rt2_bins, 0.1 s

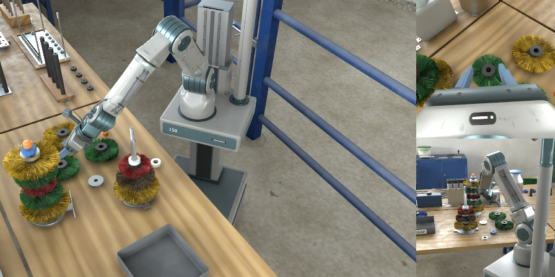R 550 -330 913, 13 -69 -71, -98 -19 0, 59. Base. Camera 1478 436 1944, -73 -20 -65, -30 95 5

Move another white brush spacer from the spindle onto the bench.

0 129 140 143 128 128 127 119 128 128 128
